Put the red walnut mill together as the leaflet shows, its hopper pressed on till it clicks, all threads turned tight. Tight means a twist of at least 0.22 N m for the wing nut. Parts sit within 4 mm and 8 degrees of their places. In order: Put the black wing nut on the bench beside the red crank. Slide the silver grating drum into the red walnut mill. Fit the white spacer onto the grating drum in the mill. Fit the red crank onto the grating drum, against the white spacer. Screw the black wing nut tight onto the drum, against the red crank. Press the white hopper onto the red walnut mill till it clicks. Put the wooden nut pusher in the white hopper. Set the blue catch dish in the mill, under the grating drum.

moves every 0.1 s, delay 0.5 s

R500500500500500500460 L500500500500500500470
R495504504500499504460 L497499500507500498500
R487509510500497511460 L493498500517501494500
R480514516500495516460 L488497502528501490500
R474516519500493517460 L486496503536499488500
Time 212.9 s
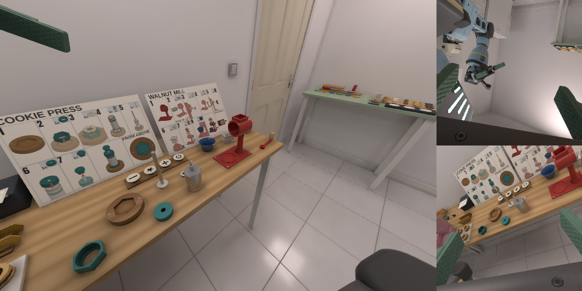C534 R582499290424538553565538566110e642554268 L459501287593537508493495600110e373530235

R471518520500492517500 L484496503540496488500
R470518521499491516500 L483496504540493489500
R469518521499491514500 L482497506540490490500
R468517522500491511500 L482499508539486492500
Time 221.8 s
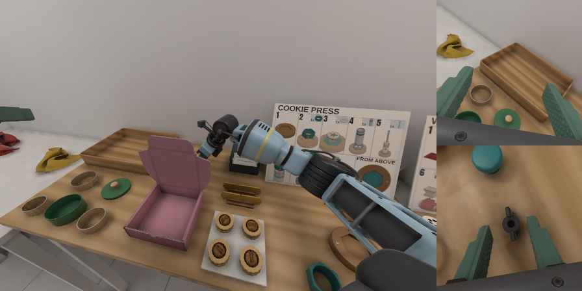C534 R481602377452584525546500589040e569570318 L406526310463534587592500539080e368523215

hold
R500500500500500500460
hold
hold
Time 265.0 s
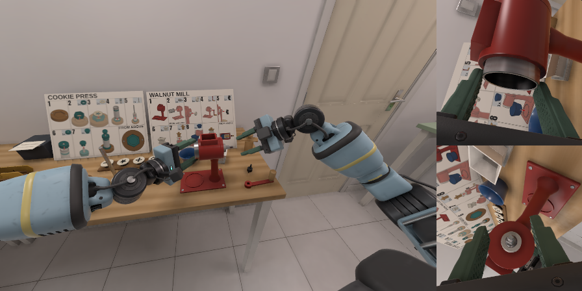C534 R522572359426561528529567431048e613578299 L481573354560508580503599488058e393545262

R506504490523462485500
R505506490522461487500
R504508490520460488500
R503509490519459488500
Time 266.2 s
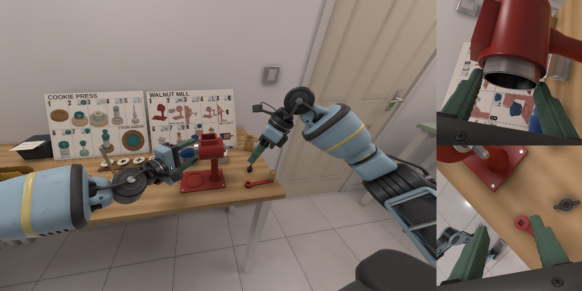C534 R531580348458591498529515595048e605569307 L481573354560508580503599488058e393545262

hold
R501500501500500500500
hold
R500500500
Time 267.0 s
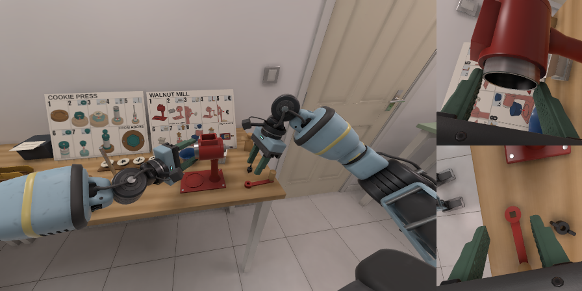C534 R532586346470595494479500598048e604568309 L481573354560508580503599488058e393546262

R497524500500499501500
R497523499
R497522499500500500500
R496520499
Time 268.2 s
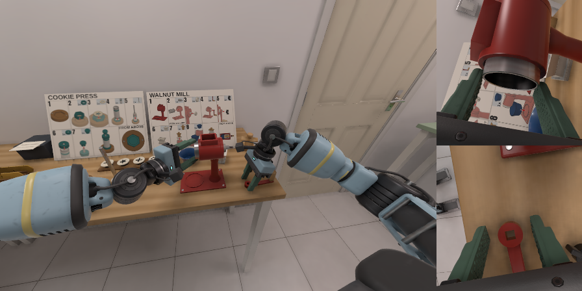C534 R528607346470595493478500598048e604576306 L481573354560508580503599488058e393546262

R500500500500500500461
hold
hold
hold
R501496500
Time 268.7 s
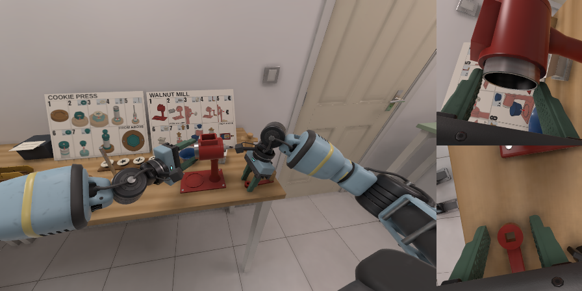C534 R528608346470595494478500598040e604577306 L481573354560508580503599488058e393546262

R501489500
R502483499499494501500
R504481495499483502500
R511479490496473505500
R521477483492466509500e508488500
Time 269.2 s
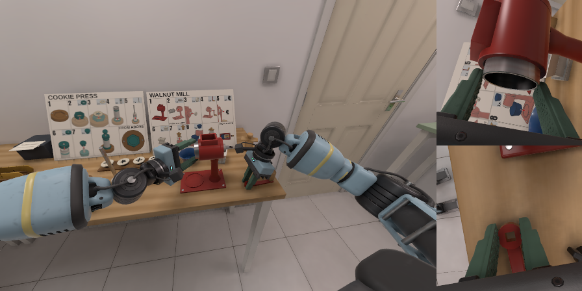C534 R528608346470595494478500598024e604577306 L481573354560508580503599488058e393546262

R530473480487468514500e517483496
R534469480482477518500e522480492
R530466485478488522500e519488490
R522467492477498523500
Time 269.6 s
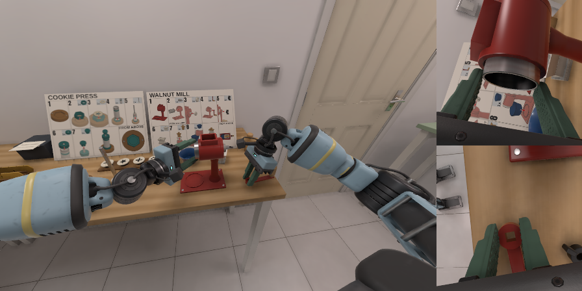C534 R529601344469594487462500593024e604573307 L481573354560508580503599488058e393546262

R511471499477506523500
R501475506479512524500
R492479513481515524500
R485482519483517524500
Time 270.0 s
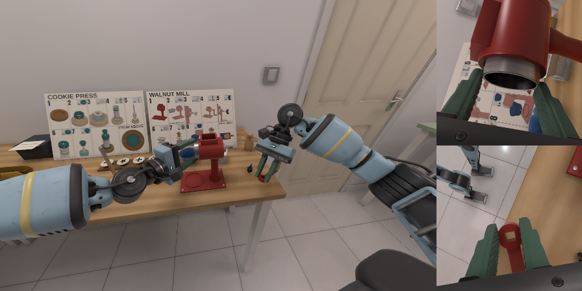C534 R541588336460580455429503570024e612567304 L481573354560508580503599488058e393545262

R479485523485518524500
R475489526487520524500
R471492529489521524500
R469496531491520524500
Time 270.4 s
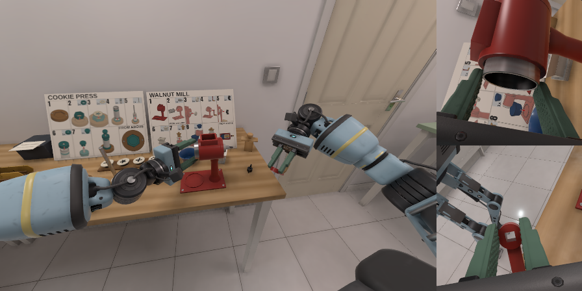C534 R545577336435548441434501575024e614569301 L481573354560508580503599488058e393546262

R470500529492518521500
R472505525494516518500
R476508517497512512500
R481510507499506506500
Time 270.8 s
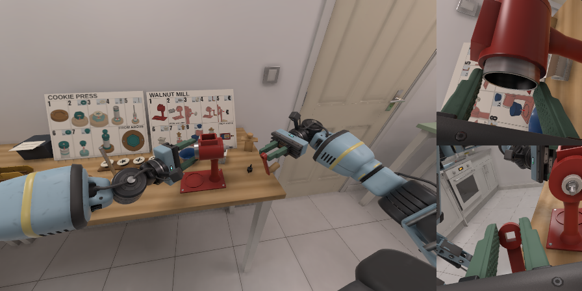C534 R537570346411508456456499590024e613577299 L481573354560508580503599488058e393546262

R488507501
hold
R499501500500500500500
hold
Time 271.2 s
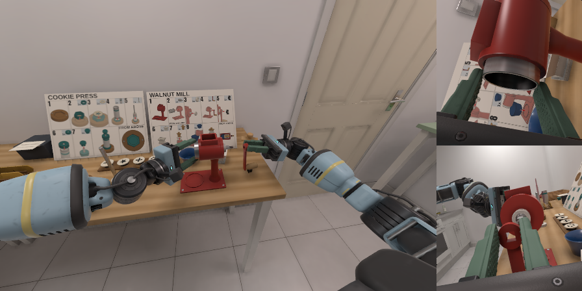C534 R525570358405475482481499598024e606590297 L481573354560508580503599488058e393546262

hold
R500495497504500500500
R499491494507500500500
R496490494507500500500
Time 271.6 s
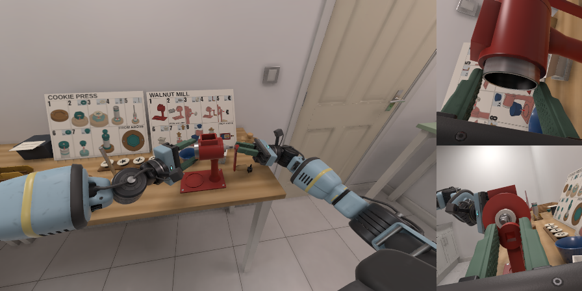C534 R519573360406469487487499599024e602594297 L481573354560508580503599488058e393546262

R492493495504500500500
R489497496502500500500
R488500497
R490500499
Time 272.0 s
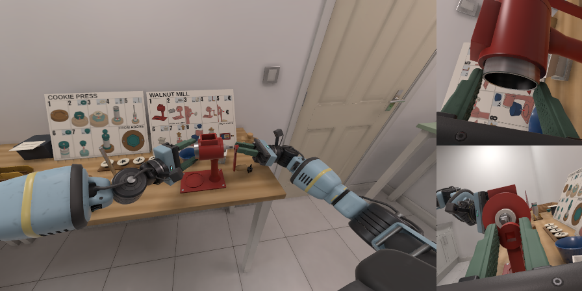C534 R518572359406470486487496599024e602594297 L481573354560508580503599487058e393546262

R491500499
R493500499
R494500499
hold
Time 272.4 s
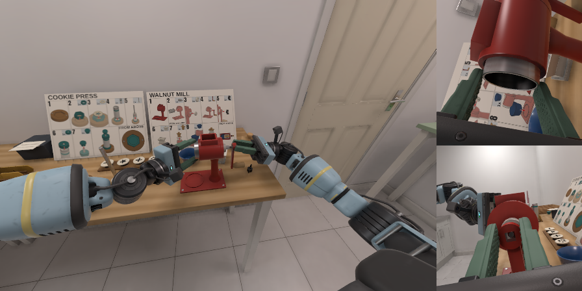C534 R515570358406471485487490599024e602594297 L481573354560508580503599488058e393546262

R499500500
hold
hold
R500500500500500500522
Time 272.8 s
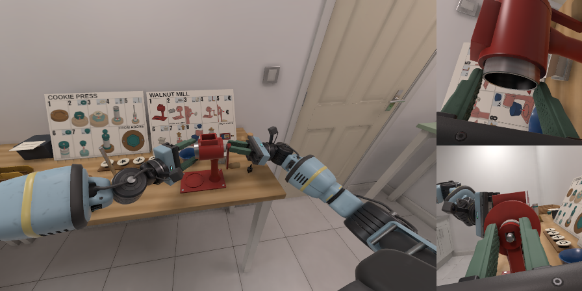C534 R511570357406471485487490599024e600595298 L481573354560508580503599488058e393546262

hold
hold
hold
R506500501
R515500502
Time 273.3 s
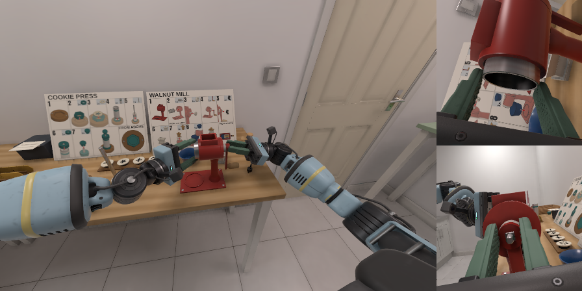C534 R510570357406471485487490599024e599595298 L481573354560508580503599488058e393546262

R523501503502499499500
R526503504504498497500
R523505504510495491500
R515508502519491483500
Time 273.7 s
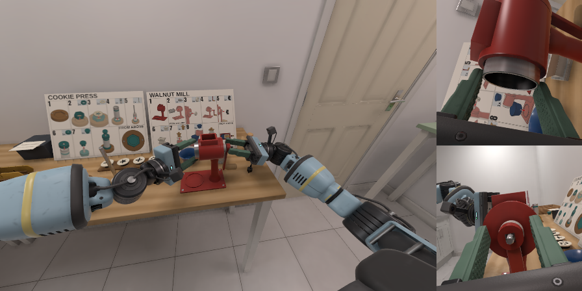C534 R510570357406471485487490599046e599595298 L481573354560508580503599488058e393545262

R510511501525489479500
R509513502526488477500
R509514503526487477500
R509513503526486477500
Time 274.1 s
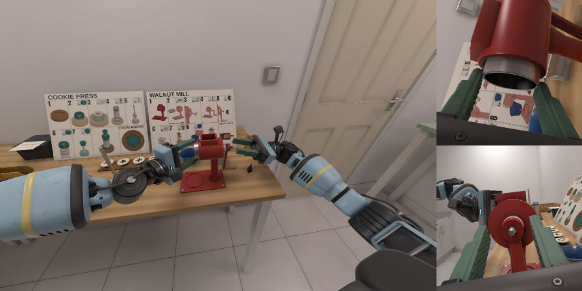C534 R519571358405475481484487598046e603591299 L481573354560508580503599488058e393546262

R509514504526486477500
R510513506526486477500
R510514506525486477500
R510513507525487477500
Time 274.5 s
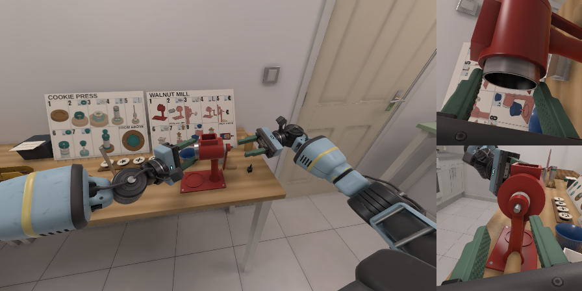C534 R523575358407510466465465587046e601581306 L481573354560508580503599488058e393545262

R510513508524487476500
R511512508523486475500
R511512509522486475500
R511512509522487475500
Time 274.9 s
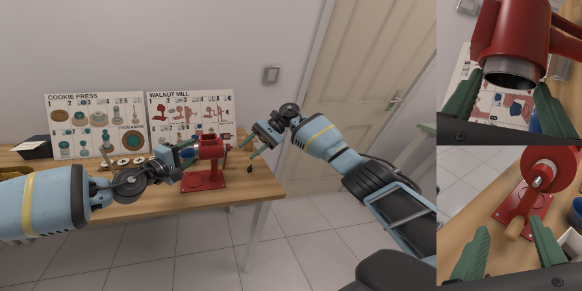C534 R527580360426554460435454560046e596569312 L481573354560508580503599488058e393545262

R510510508520489476500e499484502
R509508507516492480500e500481502
R507505505510495487500
R503502502504497494500
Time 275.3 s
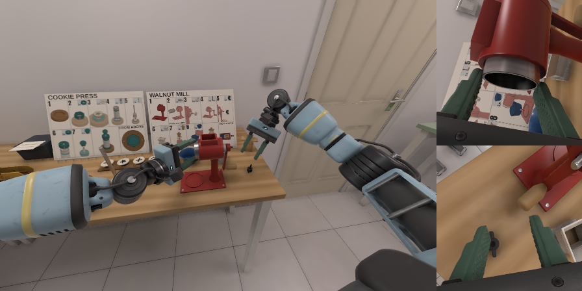C534 R531586363459587474411467530046e593561315 L481573354560508580503599487058e393545262

hold
hold
hold
R500509501
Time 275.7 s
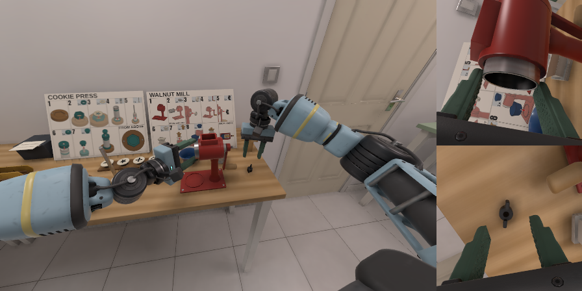C534 R536590367497600498400497508046e592554316 L481573354560508580503599487058e393545262

R500518501
R500524501
R500524501
R500524500
R500521500
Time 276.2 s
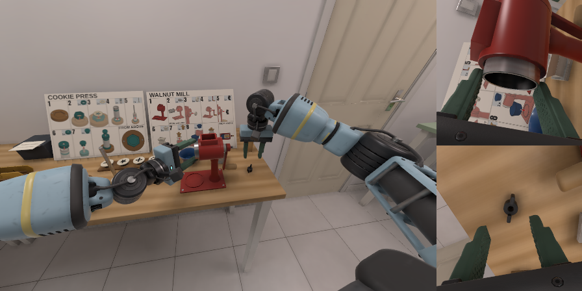C534 R536591367500600500400500506046e591554316 L481573354560508580503599488058e393545262

R500518500
R501514500
R501508500
R501503500
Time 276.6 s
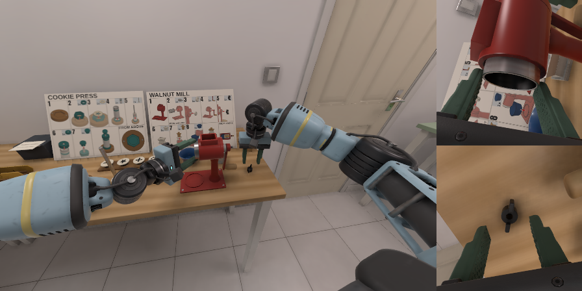C534 R536599367500600500400500506046e591557316 L481573354560508580503599488058e393545262

hold
hold
R500500500500500500460
R500500500500500500460
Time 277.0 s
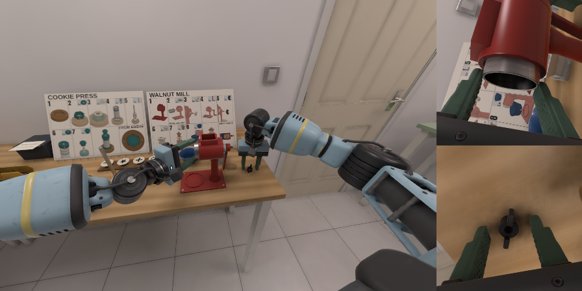C534 R535607367500600500400500506046e592561316 L481573354560508580503599488058e393545262

R500500500500500500460
R501500500500500500470
hold
hold
R500499501
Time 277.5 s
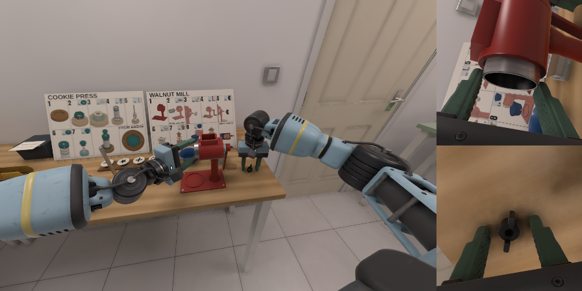C534 R535608367500600500400500506038e592561315 L481573354560508580503599488058e393545262

R500492501
R500485500500500502500
R498479499500499508500
R496477499499499516500
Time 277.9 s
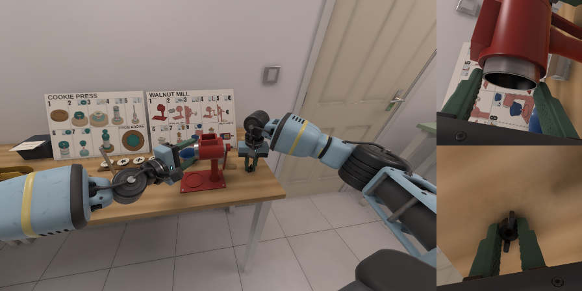C534 R536608367500600500400500506020e592561315 L481573354560508580503599488058e393545262

R494476498498498525500
R493477496498497531500
R492477496498497533500
R492476495498497533500
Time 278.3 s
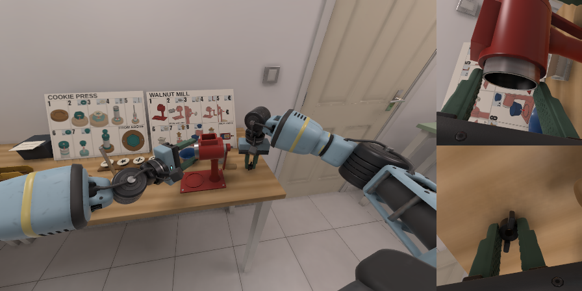C534 R535604367498600500400498506020e592560316 L481573354560508580503599488058e393545262

R492476495499496533500
R493476495499496533500
R492477495498497534500
R491477495498497534500
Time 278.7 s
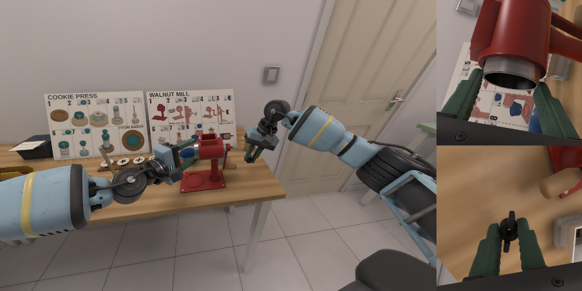C534 R532593366461592498408461503020e601561312 L481573354560508580503599488058e393545262

R491478494498497533500
R490479494498497533500e498524493
R488481495498497531500
R487484496499497527500
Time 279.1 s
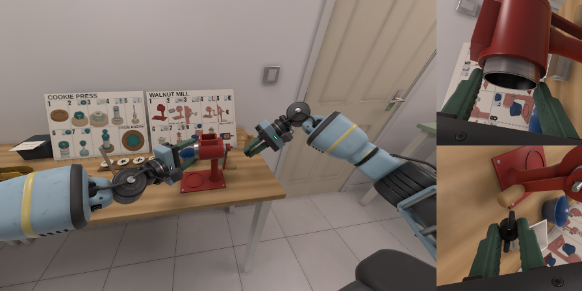C534 R528581364419558494442419499020e611569303 L481573354560508580503599488058e393546262

R486491496499498516500
R487497497
R492499498500500501500
hold
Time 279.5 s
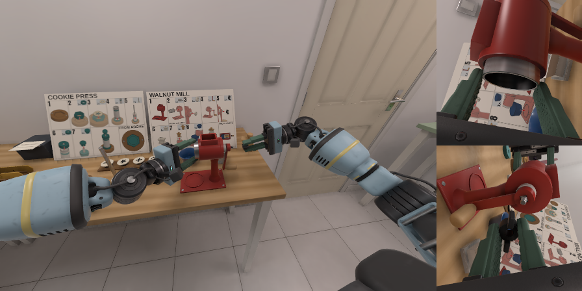C534 R525573362402520490481402498020e612576300 L481573354560508580503599488058e393545262

hold
hold
R499504496500499500500
R497506493500498500500
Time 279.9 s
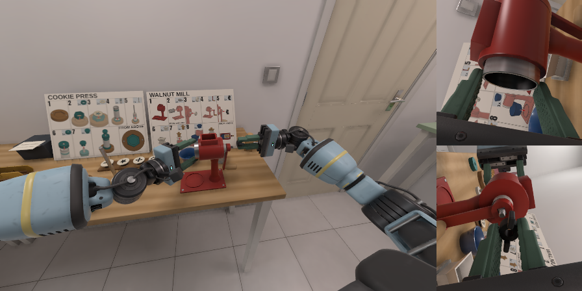C534 R519570360401500487500400499020e608584300 L481573354560508580503599487058e393545262

R494505493
R492502496
R492501498
R493500499
R494500499
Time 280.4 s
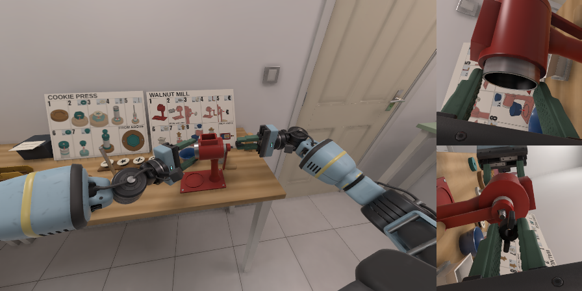C534 R518571359401500487500400499020e607585299 L481573354560508580503599487058e393545262

R496500500
R498500500
hold
hold
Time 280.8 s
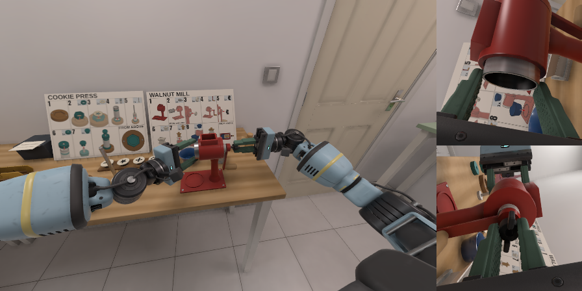C534 R515572358401500486500400499020e607586299 L481573354560508580503599487058e393545262

R499500500478500496500
R499500500457500493500
R498500500448500492500e507486503
R498500500447500492500
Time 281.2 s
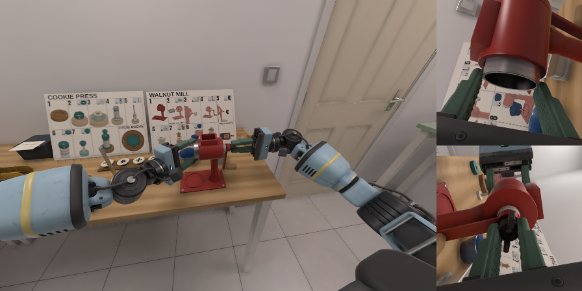C534 R513572358401500486500400499020e606586300 L481573354560508580503599488058e393545262

R498500500447500492500
R498500500447500492500 L504500500
R498500500447500491500
R498500500447500491500e505486503
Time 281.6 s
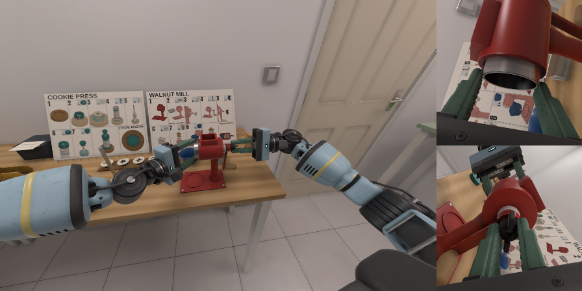C534 R513572358401500486495407538020e607584300 L481573354560509580503599487058e393545262

R498500500447500492500
R498501500447500492500
R498501500446500492500
R498501500446500491500e503486503
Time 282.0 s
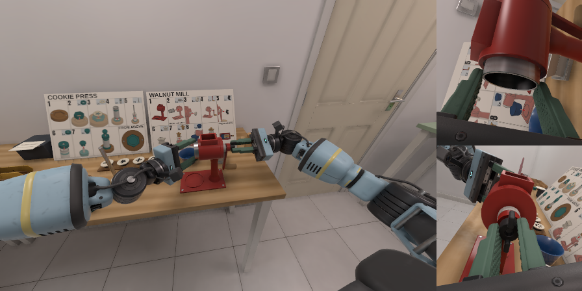C534 R513572358401499486488461591020e609579301 L481573354560508580503599487058e393545262

R498501501447500491500
R498501501447500492500
R498501501447500492500
R498502501446500491500 L504500500
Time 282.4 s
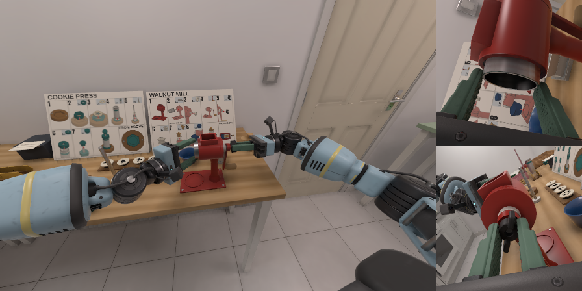C534 R513571358401498487488547588020e612573302 L481573354559509580503599487058e393545262

R498502501446500491500e501487502
R498502501447500491500
R498502500447500491500
R498503500447500491500
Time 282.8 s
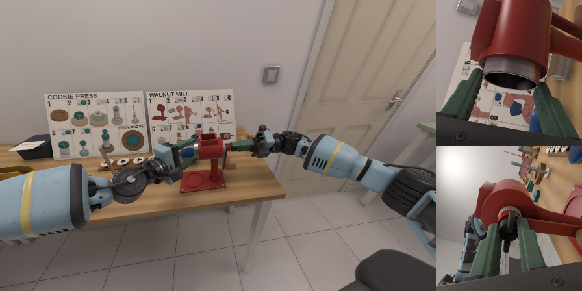C534 R513571358401499488494592538020e613569302 L481573354559509580502599488058e393545262

R498503500447500491500e499487503
R499503500447500491500
R499503500446500491500
R499503500446500491500
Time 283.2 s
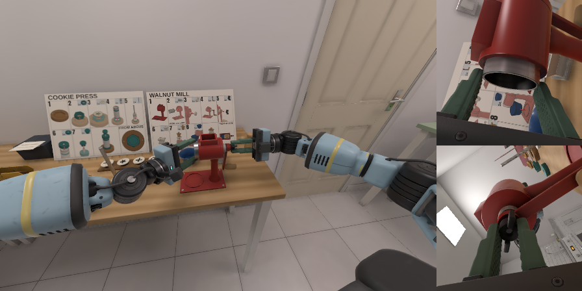C534 R513571358401500488504593462020e613564303 L481573354559509580502599488058e393545262

R499503500447500491500
R499503499447499491500
R499503499447499491500e497487503
R499503499450500492500
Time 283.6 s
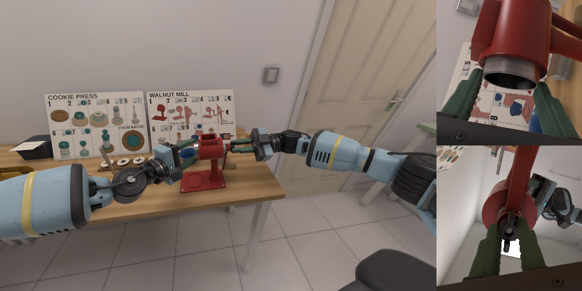C534 R513571358401500488512529405020e613559304 L481573354560509580502599487058e393545262

R499502499468500494500
R499502499487499497500
hold
hold
